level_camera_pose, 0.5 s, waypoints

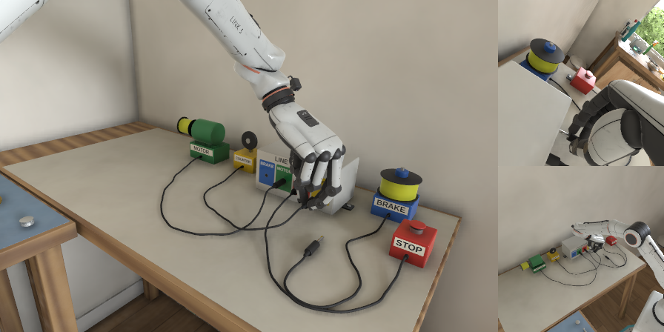R 138 326 641, 0 100 0, 76 0 -65, 6, tips 20 50 177, 35 77 178, 8 79 178, -14 61 80, -31 59 72. Base. Camera 384, 1 38 93, 100 -3 0
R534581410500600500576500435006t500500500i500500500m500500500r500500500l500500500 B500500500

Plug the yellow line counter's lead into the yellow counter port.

R536581412500600500576500435000t506540483i495482492m500482491l501500500
